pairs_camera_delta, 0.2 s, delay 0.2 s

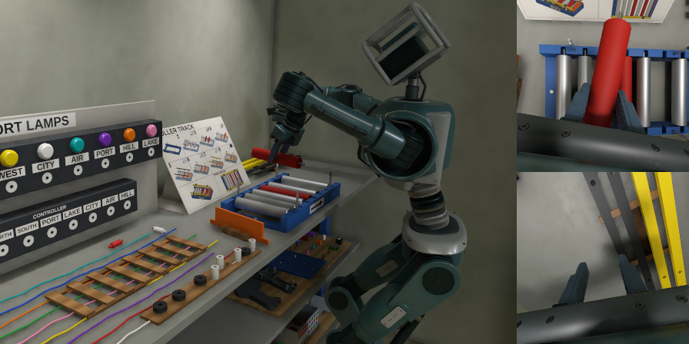R 115 -153 2044, -3 96 27, -75 -20 63, 44. L 60 -50 1512, -36 77 52, 67 -17 72, 37. Base. Camera 1365, 4 -96 -27

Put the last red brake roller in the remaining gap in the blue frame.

R: position x=+0 y=+0 z=+0 | L: position x=+0 y=-1 z=+0 rotation rx=+0.0 ry=+0.0 rz=+0.1 grip=-13 | base forward=-23 left=-65 turn_left=+4.8
